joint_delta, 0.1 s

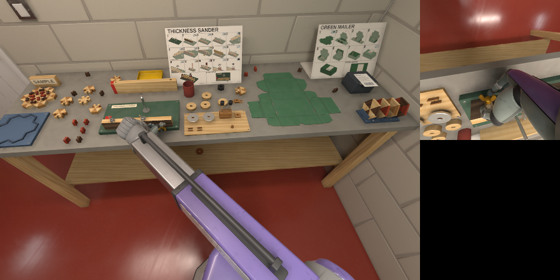R joints -64 86 201 -35 -65 -80, 509 606 45, 93 -21 -31, -19 45 -87, 12, tips 15 26 122, 15 69 123, 6 36 87, -9 32 78, -18 32 70. Torso joints 598. Base. Camera 25 198 729, 57 20 -80, 33 -94 0

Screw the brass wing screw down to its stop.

R499500500501501501492t500506500i501495500m500500500r499499500l501500500
